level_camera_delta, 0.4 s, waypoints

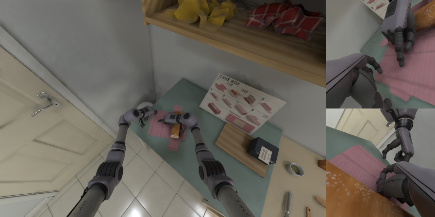R 32 792 373, -17 97 18, -93 -22 29, 0, tips 32 78 94, 27 114 120, 5 40 64, -11 37 59, -27 36 55. L -97 763 417, 0 98 18, -76 12 -64, 40, tips 15 -9 118, 24 -85 120, 5 -43 74, -11 -40 66, -27 -38 60. Base. Head 0 57. Camera 787, 0 84 54, 100 0 0

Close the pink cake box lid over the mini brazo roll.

R502512495499500498500t500500500i499495501m500499501r500500500l500499500 L502517499500500500482t500485494i499514493m500500497r500499498l500500498 B500500500 E500500
